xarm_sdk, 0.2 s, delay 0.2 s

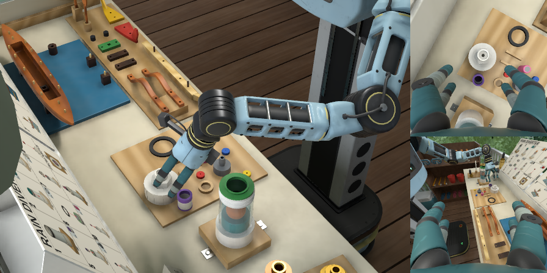R 335 -316 332, 20 89 -41, 97 -23 -2, 112, tips 19 -66 131, 19 66 131, -19 66 131, -19 -66 131. L 578 182 116, 18 -36 -91, -89 -46 0, 88, tips 19 52 131, 19 -52 131, -19 -52 131, -19 52 131. Base. Camera 1014 951 1080, -39 -60 -70, -84 55 0
right.set_servo_cartesian([335.4, -316.2, 332.3, -176.7, -65.9, 73.7])
right.set_gripper_position(850)
right.move_thumb(18.6, -65.9, 131.2)
right.move_index(18.6, 65.7, 131.2)
right.move_middle(-18.6, 65.7, 131.2)
right.move_ring(-18.6, -65.7, 131.2)
left.set_servo_cartesian([578.1, 182.3, 115.7, 179.8, -23.9, -62.5])
left.set_gripper_position(667)
left.move_thumb(18.6, 51.9, 130.8)
left.move_index(18.6, -51.9, 131.1)
left.move_middle(-18.6, -51.6, 131.0)
left.move_ring(-18.6, 51.8, 131.1)
base.move(0.0, 0.0, 0.0)

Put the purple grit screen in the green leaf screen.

right.set_servo_cartesian([335.2, -316.0, 332.5, -176.8, -65.9, 73.9])
left.set_servo_cartesian([578.4, 180.8, 97.2, 180.0, -24.0, -64.5])
left.set_gripper_position(670)
left.move_thumb(18.6, 52.1, 130.8)
left.move_index(18.6, -52.3, 131.1)
left.move_middle(-18.6, -51.5, 131.8)
left.move_ring(-18.6, 51.7, 131.5)
